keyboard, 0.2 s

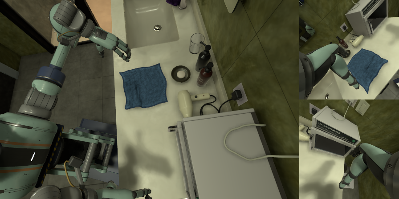R -116 491 -113, 0 100 0, 98 0 -21, 96, tips 15 -12 123, 21 106 124, 4 106 125, -13 107 122. L -210 524 379, 0 100 0, -98 0 21, 96, tips 15 12 123, 21 -106 124, 4 -106 125, -13 -107 122. Camera 774, -10 94 32, 99 11 0

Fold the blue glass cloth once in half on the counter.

R> a1 f1 L> f1 middle 0 2 0
